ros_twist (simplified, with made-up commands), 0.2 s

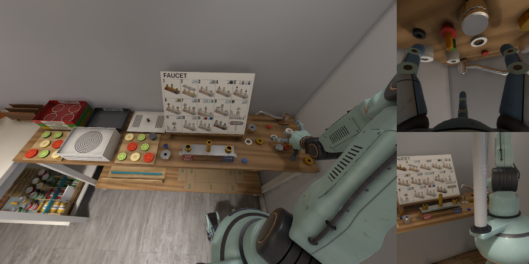R 380 -323 76, 66 -23 -71, 68 57 45, 142, tips 0 -82 146, 71 41 146, -71 41 146. Base. Camera 43 202 689, 56 -7 -82, -12 -99 0

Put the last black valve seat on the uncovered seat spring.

twist: {linear: {x: -0.001, y: -0.009, z: 0.016}, angular: {x: -0.10, y: 0.08, z: -0.02}}
gripper: {position: 0.134}
thumb: {thumb_x: 0.000, thumb_y: 0.050, thumb_z: 0.001}
index: {index_x: -0.042, index_y: -0.022, index_z: 0.000}
middle: {middle_x: 0.042, middle_y: -0.023, middle_z: 0.000}
cmd_vel: {linear: {x: 0.000, y: 0.000}, angular: {z: 0.00}}
